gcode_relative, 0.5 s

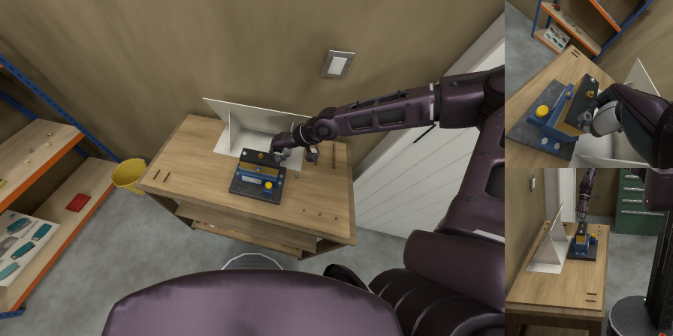R 457 -90 194, 0 0 -100, 41 91 0, 4, tips 14 29 104, 13 54 105, 6 37 54, -8 34 49, -18 34 44. Base. Head 0 57. Camera 120 -2 653, 54 0 -84, 0 -100 0

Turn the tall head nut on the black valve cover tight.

G91 G1 X-0.7 Y0.7 Z-0.4 A0.0 B-0.2 C-18.7 S0.0
M100 (middle) 0.0 1.0 -0.7
M100 (ring) 0.0 1.0 -0.7
M100 (little) -0.3 0.9 -0.9
